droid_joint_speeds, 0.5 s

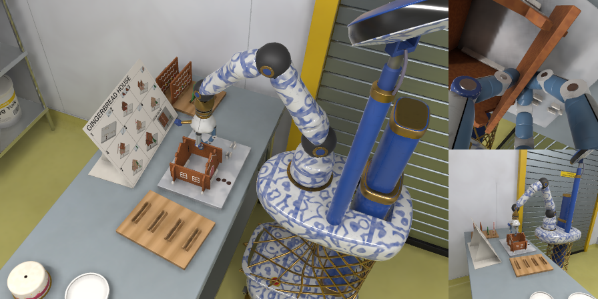R joints -19 26 -24 117 21 41 71, 465 9 119, 1 6 -100, 1 -100 -6, 4, tips 0 -13 147, 6 6 145, -6 6 146. Torso joints 496. Base. Camera 5 1003 1313, 23 -62 -74, -93 -38 3

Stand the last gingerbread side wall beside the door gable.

[0.03, 0.06, 0.03, 0.01, 0.04, -0.06, -0.04, 1.00, 0.000, 0.000, 0.000, 0.000, 0.000, 0.000, 0.000, 0.000, 0.000, 0.000, 0.000, 0.000, 0.000]
